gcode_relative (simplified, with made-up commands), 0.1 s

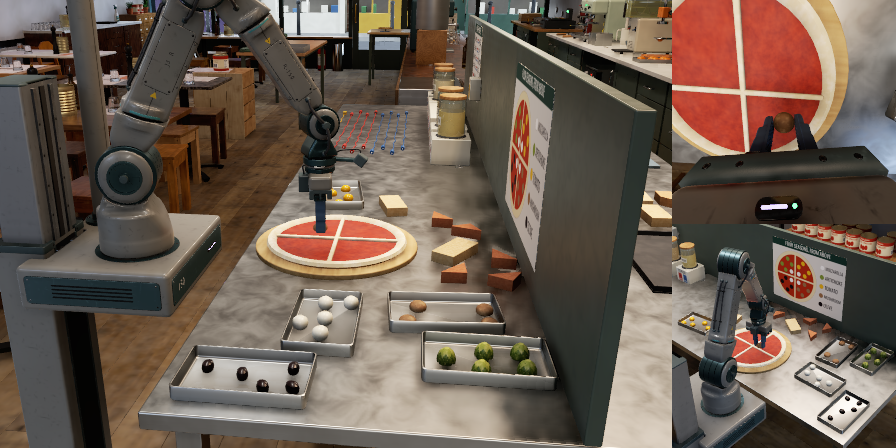R 414 142 81, 1 0 -100, 16 -99 0, 29. Base. Camera 607 -1195 564, -11 94 -34, 99 12 0

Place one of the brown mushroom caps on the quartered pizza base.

G91 G1 X-0.6 Y0.5 Z-11.2 A0.0 B0.0 C0.0 S26.9
